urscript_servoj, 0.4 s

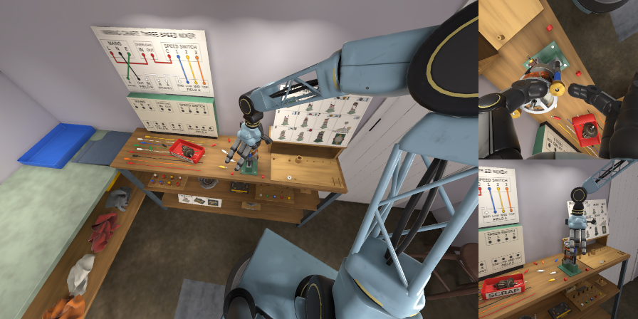R joints -15 29 44 109 -26 52 -96, 462 459 187, 0 -1 -100, -98 22 0, 30, tips 0 -28 158, 30 121 160, 0 25 160, -30 124 157. Torso joints 530. Camera 14 242 806, 50 31 -81, 53 -85 0
servoj([-0.2668, 0.5115, 0.7599, 1.9067, -0.4506, 0.9027, -1.6689])
rq_move(204)
set_thumb([0.000, -0.028, 0.158])
set_index([0.030, 0.121, 0.160])
set_middle([0.000, 0.025, 0.160])
set_ring([-0.030, 0.124, 0.157])
set_torso([0.530])

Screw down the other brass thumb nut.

servoj([-0.2781, 0.5080, 0.7447, 1.9053, -0.4391, 0.9005, -1.6143])
rq_move(221)
set_thumb([0.000, -0.023, 0.156])
set_index([0.030, 0.125, 0.157])
set_middle([0.000, 0.017, 0.158])
set_ring([-0.030, 0.123, 0.158])
